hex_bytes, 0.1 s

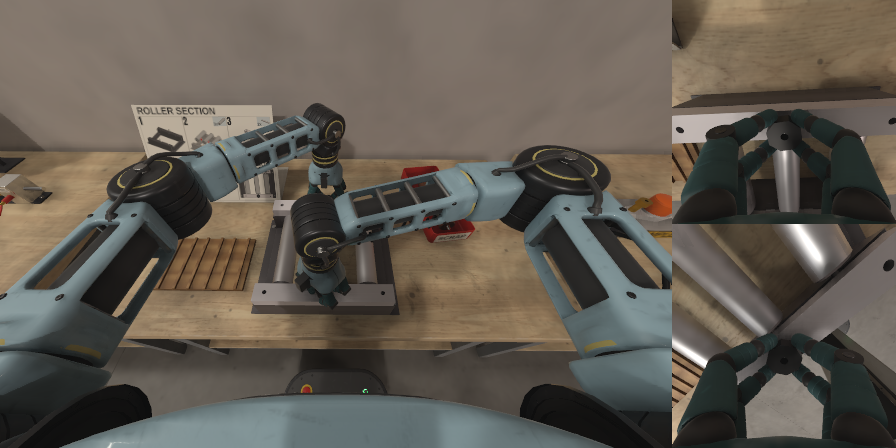R -27 462 178, -1 100 0, 73 0 -68, 13, tips 19 -14 130, 19 15 130, -19 16 130, -19 -16 130. L -25 462 434, 0 100 -1, 100 0 -7, 13, tips 19 15 130, 19 -14 130, -19 -14 131, -19 16 130. Base. Head 0 53. Camera 583, 0 80 60, 100 0 0

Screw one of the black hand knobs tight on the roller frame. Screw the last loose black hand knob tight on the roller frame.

8008008007FE7FF95DFFF7FD84B7D38067917AE8007937AD80686B7AB8007FF8068047FF965FFF7FD7B77D98068687AC80686C7A78067967AA800800800800800
